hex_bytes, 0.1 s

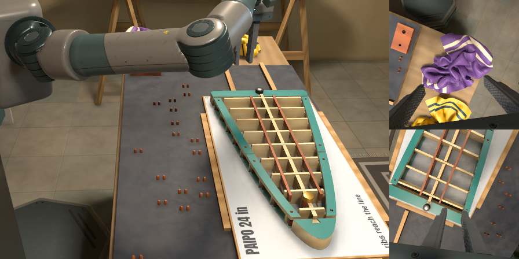R 159 540 1164, 0 100 0, -94 0 -35, 31. L -133 514 1678, 0 100 0, -58 0 81, 128. Base. Camera 1620, 2 56 83, 100 -4 0

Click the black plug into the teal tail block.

done
